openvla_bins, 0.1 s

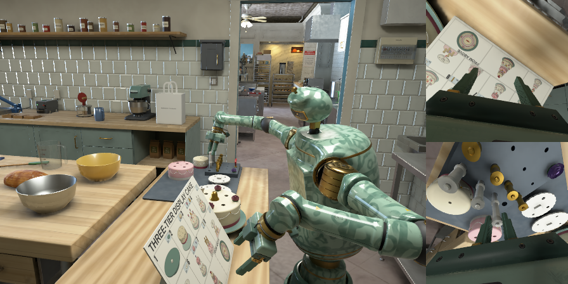R -11 64 1757, -26 96 -5, 76 18 -62, 22. L 73 307 808, -52 71 49, 1 57 -82, 80. Base. Camera 637, 1 -97 -26

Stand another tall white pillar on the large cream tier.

127 127 117 128 128 128 0 128 128 128 128 128 128 186 128 128 128
